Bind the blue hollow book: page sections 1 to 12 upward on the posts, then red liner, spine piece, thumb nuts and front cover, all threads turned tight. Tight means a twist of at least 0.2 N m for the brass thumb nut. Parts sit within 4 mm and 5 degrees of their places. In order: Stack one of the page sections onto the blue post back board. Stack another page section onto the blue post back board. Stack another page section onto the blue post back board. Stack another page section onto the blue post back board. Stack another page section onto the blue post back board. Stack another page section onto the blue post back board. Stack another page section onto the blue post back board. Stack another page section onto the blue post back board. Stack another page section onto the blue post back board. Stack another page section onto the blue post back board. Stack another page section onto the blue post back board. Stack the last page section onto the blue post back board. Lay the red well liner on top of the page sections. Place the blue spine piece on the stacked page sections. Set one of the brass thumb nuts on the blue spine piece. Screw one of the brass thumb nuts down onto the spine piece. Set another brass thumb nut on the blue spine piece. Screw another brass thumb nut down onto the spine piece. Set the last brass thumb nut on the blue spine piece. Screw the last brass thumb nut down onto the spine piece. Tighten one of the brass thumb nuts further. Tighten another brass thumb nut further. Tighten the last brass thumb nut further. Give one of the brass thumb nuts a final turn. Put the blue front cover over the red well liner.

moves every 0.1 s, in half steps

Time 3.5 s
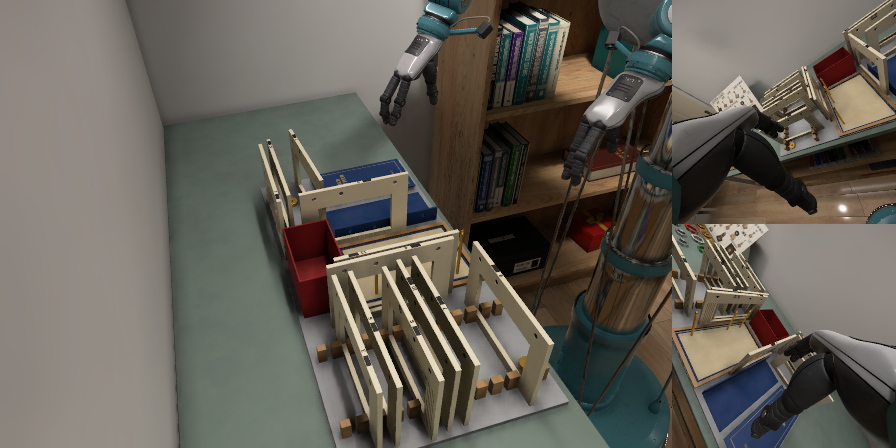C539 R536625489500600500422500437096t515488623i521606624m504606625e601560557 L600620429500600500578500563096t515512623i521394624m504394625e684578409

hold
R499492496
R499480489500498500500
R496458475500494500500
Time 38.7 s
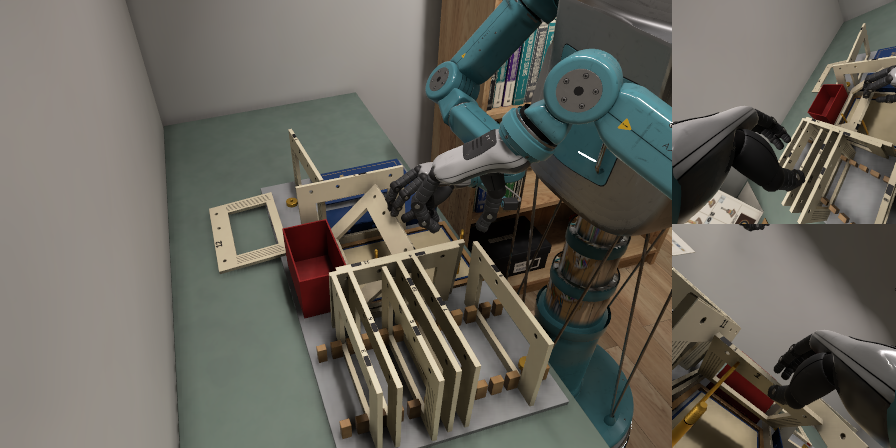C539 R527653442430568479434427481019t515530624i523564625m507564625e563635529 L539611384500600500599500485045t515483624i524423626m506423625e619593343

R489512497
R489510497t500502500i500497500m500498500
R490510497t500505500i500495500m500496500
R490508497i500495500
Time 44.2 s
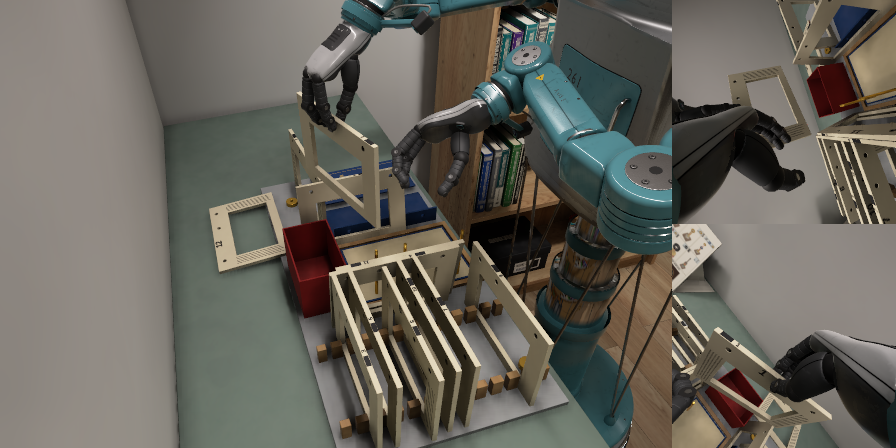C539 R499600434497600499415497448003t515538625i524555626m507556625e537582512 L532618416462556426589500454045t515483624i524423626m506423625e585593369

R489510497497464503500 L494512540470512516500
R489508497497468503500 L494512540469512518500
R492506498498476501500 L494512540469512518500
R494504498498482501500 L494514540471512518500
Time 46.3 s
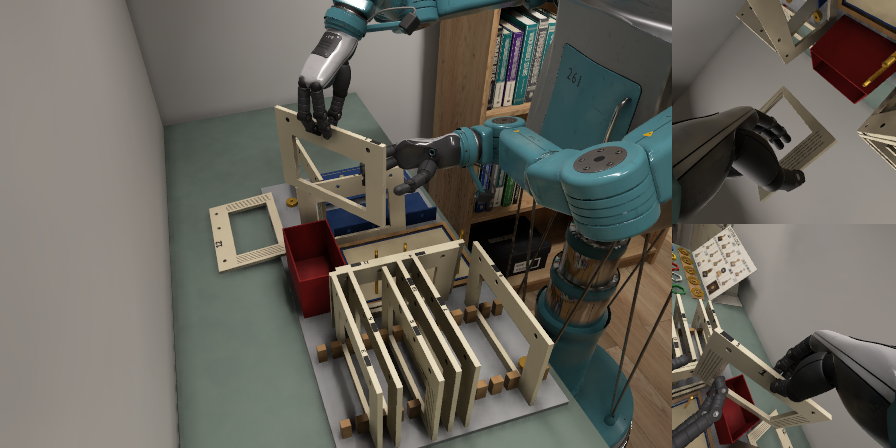C539 R497602433496600495432494427003t516538625i524555626m507556625e537584516 L518622422437499423577500437045t515483624i524423626m506423625e581597378

L482500476
L488498484
L494498492
hold
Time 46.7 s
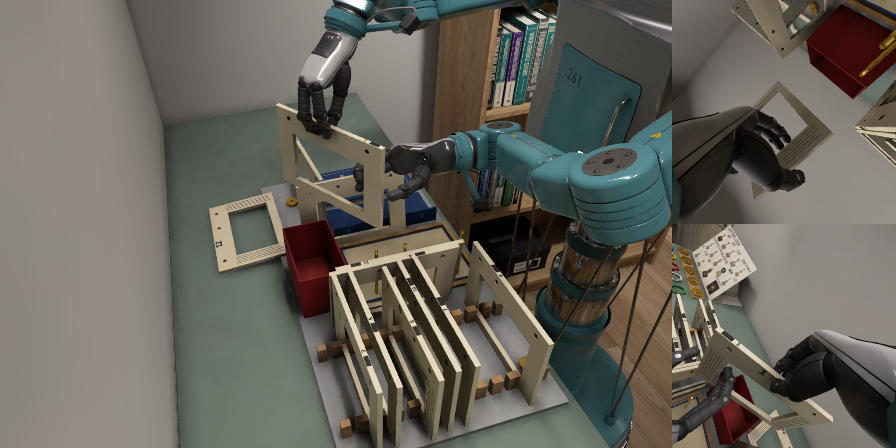C539 R497602433496600495432494427003t516538624i524555626m507556625e537584516 L515622419437499423577500437045t515483624i524423626m506423625e582596375

hold
Lt500497500i500503500m500503500
Lt500491500i500509500m500508500
Lt500488500i500512500m500512500
Lt500488500i500513500m500512500
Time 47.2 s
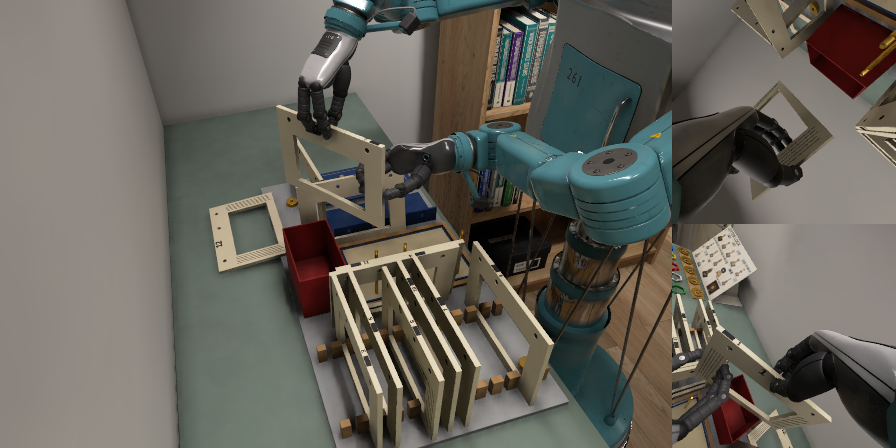C539 R497602433496600495432494427003t516538624i524555626m507556625e537584516 L515622419436499423577500436031t515476625i524431626m506431626e582596375

Lt500500499i500501500m500502500
Lt501492498i499502499m500502498
R500498500 L500502500t502484496i499505498m500504497
Lt502481495i499508498m500507497
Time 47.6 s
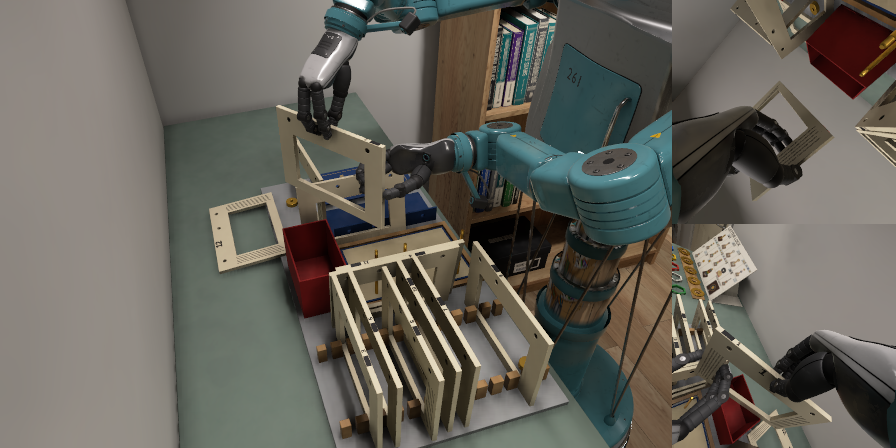C539 R497602433496600495432494427003t516538624i524555626m507556625e537584516 L515622419437499423577500437030t515475624i524431626m507431625e582596375

Li499509497
Lt501481495i499511497m499510497
Lt501482495
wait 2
Lt501491498i499505499m500505499
Lt500499500i500499500m501500500
Lt500501500m500499500
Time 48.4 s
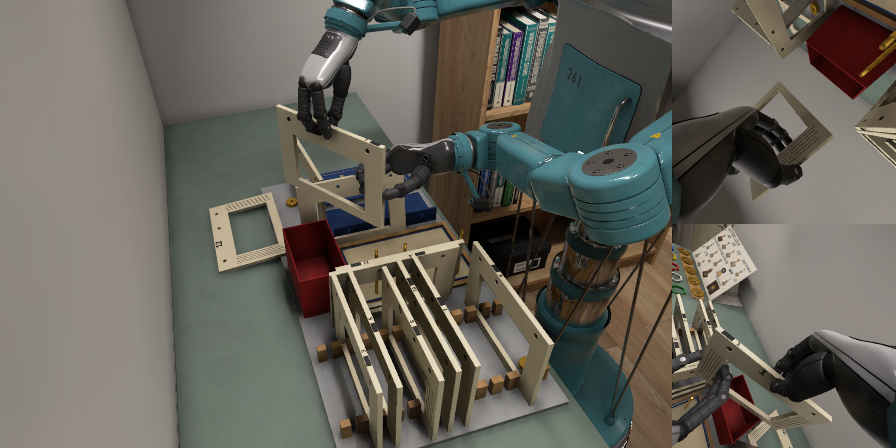C539 R497602433496600495432494427003t516538624i524555626m507556625e537584516 L515622419436499423577500436031t516476624i524430626m507430626e582596375

Lt500501500i500498500m500498500
Lt500502500i500498500m499498500
Lt500502500i500497500m500497500
Lt500506500i500494500m500494500
hold
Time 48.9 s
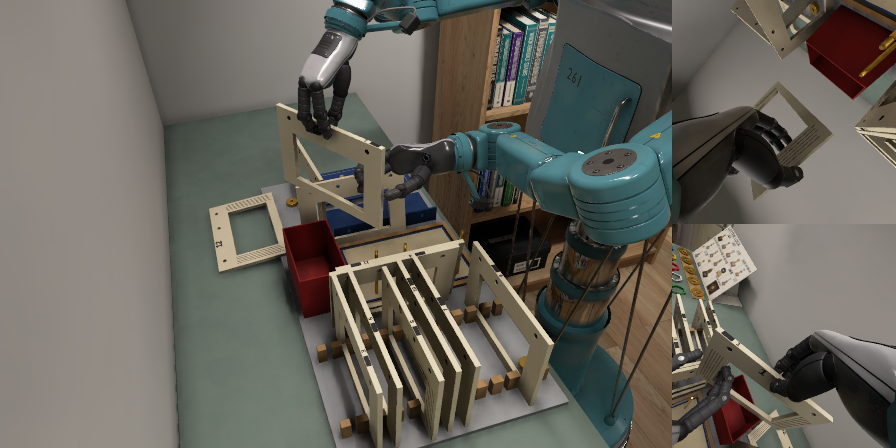C539 R497602433496600495432494427003t516538624i524555626m507556625e537584516 L515622419437499423577500437036t515478624i524427626m506427626e582596375

Li500497500
hold
Rt502518492m499493496
hold
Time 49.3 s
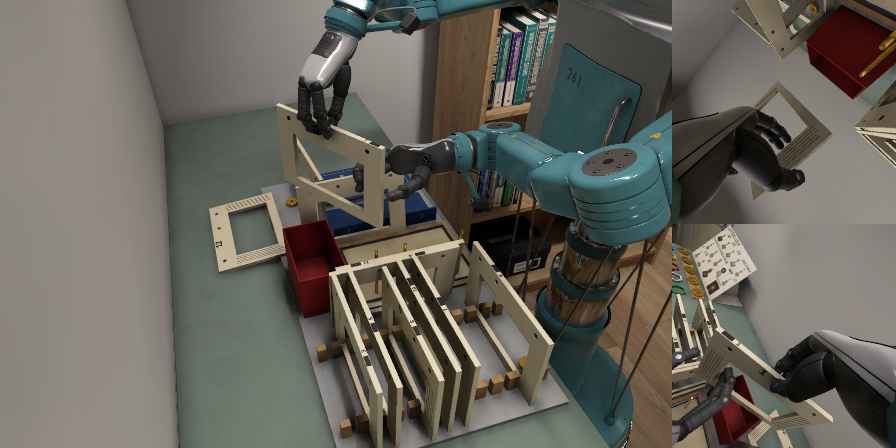C539 R497602433496600495432494427003t516538624i524555626m506556625e537584516 L515622419437499423577500437045t515483624i524423626m506423626e582596375

hold
hold
hold
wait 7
L500500500502502501500
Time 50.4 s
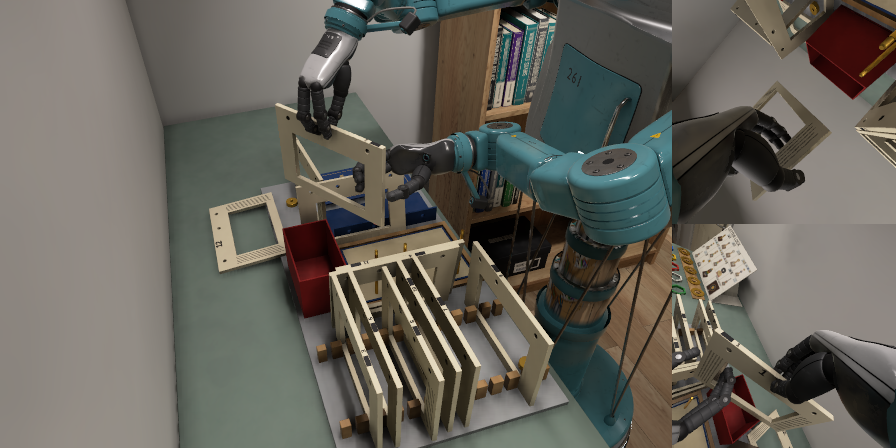C539 R497602433496600495432494427003t515538624i524555626m506556625e537584516 L515622419437499423577500437045t515483624i524423626m506423626e582596375

L499500502504502501500
L499500502506502502500
L499500502504502501500
L500500500502502501500
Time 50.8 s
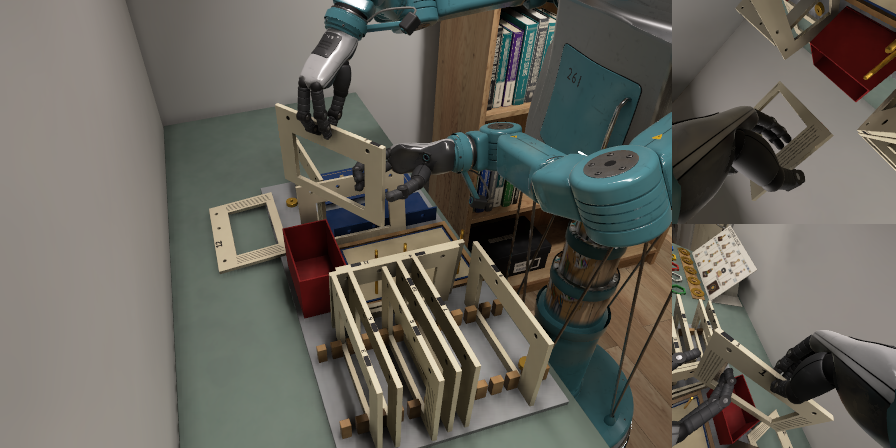C539 R497602433496600495432494427003t515538624i524555626m506556625e537584516 L515622419435501424576503435045t515483624i524423626m506423626e583597375

hold
hold
Lt500496500i500504500m500504500
Lt500491500i500509500m500509500
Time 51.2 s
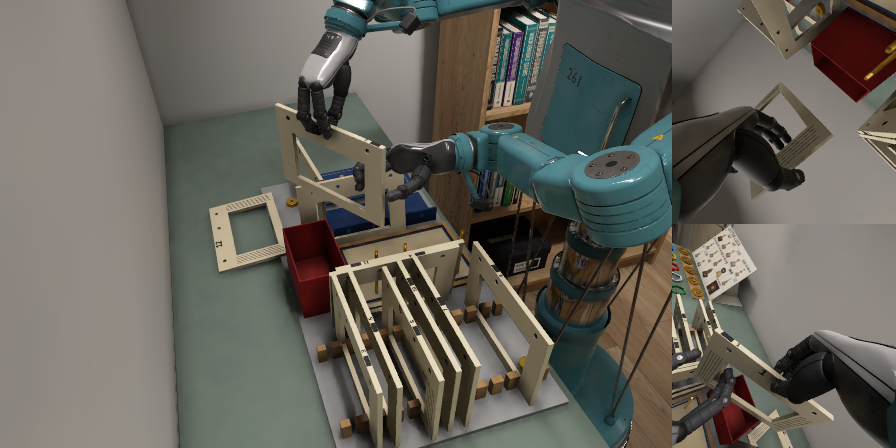C539 R497602433496600495432494427003t515538624i524555626m506556625e537584516 L515622419435501424576503435041t515481624i524425626m506425626e583597374

Lt500487500i500513500m500513500
Lt500488500i500513500m500513500
Lt500500499i500502499m500501499
Lt501492497i499503498m500503497
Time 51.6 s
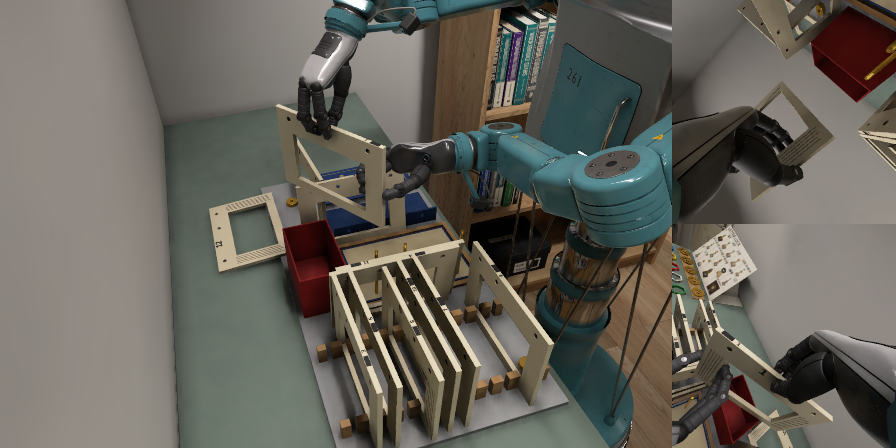C539 R497602432496600495432494427003t515538624i524555626m506556625e537584516 L515622419435501424576503435031t515478625i525432626m506432626e583596375

Lt502483495i498505497m500505496
Lt502480495i498509498m500508497
hold
Li499510498m499509497
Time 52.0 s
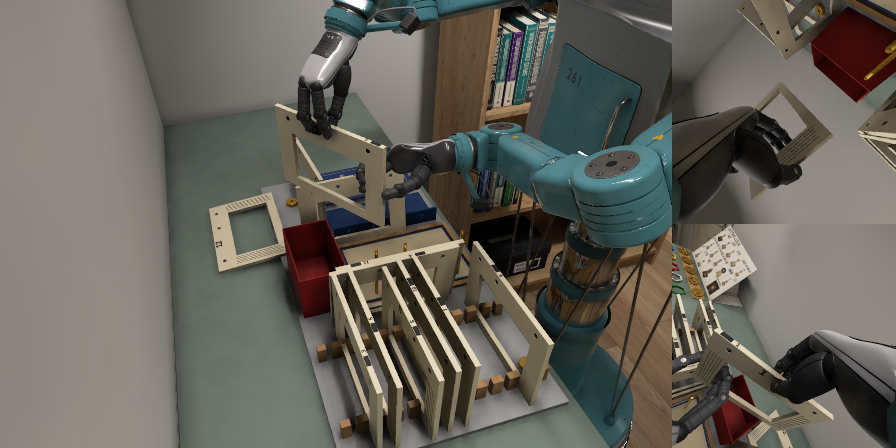C539 R497602433496600495432494427003t515538624i524555626m506556625e537584516 L515622419435501424576503435029t515475624i524432626m506431625e583596374

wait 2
Rt502509497i498494498m500496498
Rt499500500i500499500m500499500
Rt500499500i500501500m500501500
Rt500499500i500502500m500502500
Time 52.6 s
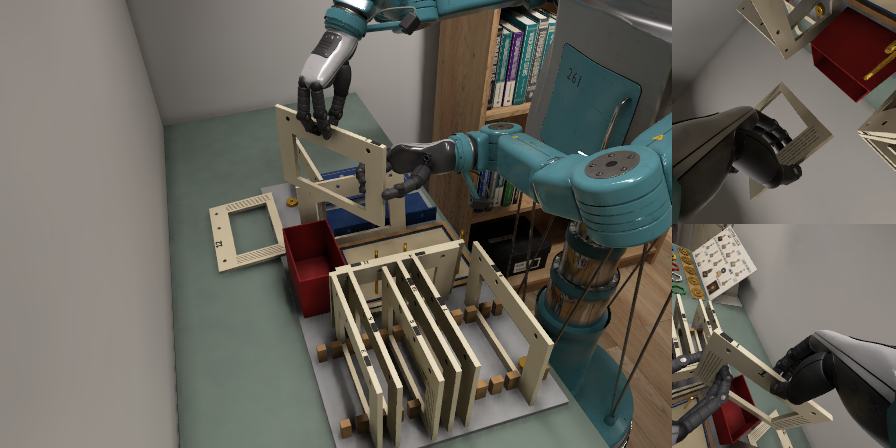C539 R497602433496600495432494427006t515535624i524556626m506557625e537584516 L515622419435501424576503435029t515475624i524432626m506431625e583596374

Rt500499500i500503500m500503500
Rt500498500i500503500m500503500
Rt500494500i500509499m500506500
Ri500507499
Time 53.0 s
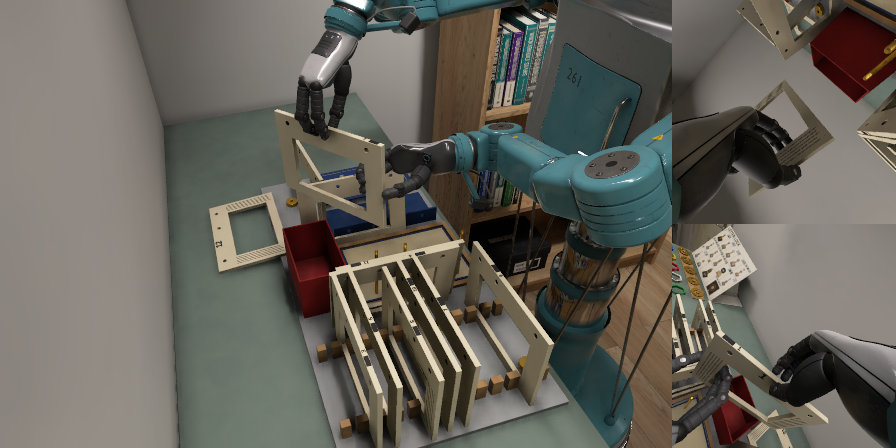C539 R497602433496600495432494427015t515532624i524562626m506562625e537584516 L515622419435501424576503435029t514475624i524432626m506431625e583597374

hold
Ri500501500
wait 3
R500496500
R501482502
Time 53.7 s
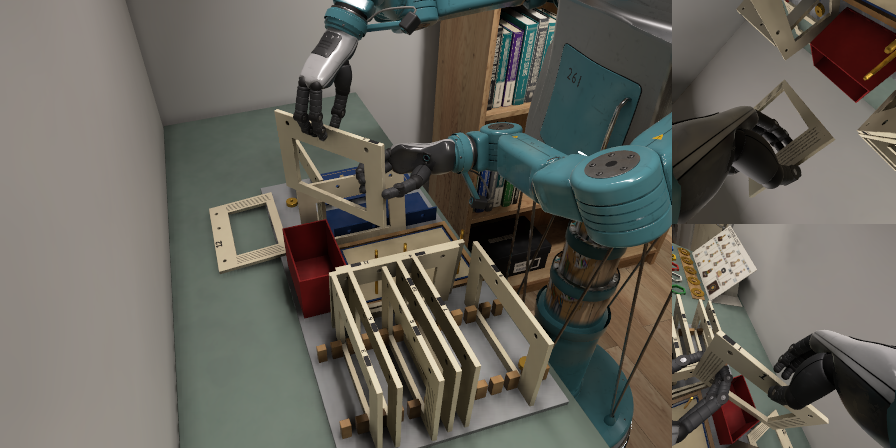C539 R497602433496600495432494427020t515529624i524564625m506564625e537584516 L515622419435501424576503435029t514475624i524432626m506431625e583596374

R503460505 L500500500502500499500t504482495
R499460516500502500500 L505500506506496495500
R493478536500508500500 L509502511511492493500
R488502561502514499500 L516504517516488490500e490506520
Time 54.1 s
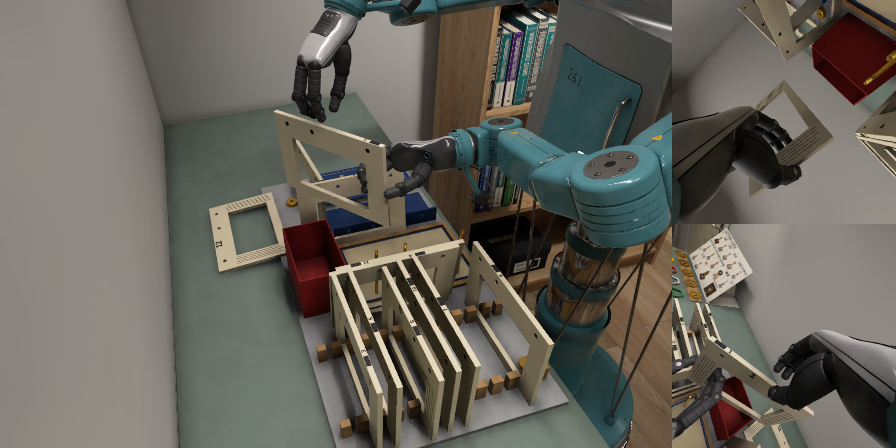C539 R496595436496600495430494428020t515529624i524564625m506564625e536581518 L516622420437506422578503437029t514475624i524432626m506431625e582597376

R481518582503518497500 L520504523521484486500
R479528596503522497500 L522504523526482483500
R480530600502524499500 L524506524526480483500
R480530600502524499500e507518580 L524506524527480485500
